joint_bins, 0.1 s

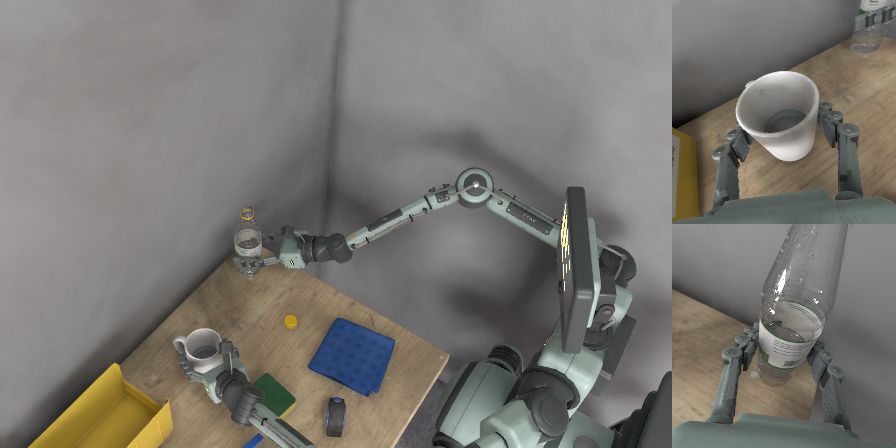R joints 102 0 -123 64 30 -32 -79, 838 128 68, 88 32 -34, 34 -94 -1, 60. L joints -68 113 51 82 146 -17 131, 745 400 47, 81 -36 -47, -41 -91 0, 77. Torso joints 249. Camera 139 961 1402, 32 -58 -75, -84 -55 7

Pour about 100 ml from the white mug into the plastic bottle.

128 128 128 128 128 128 128 221 128 128 128 128 128 128 128 255 128
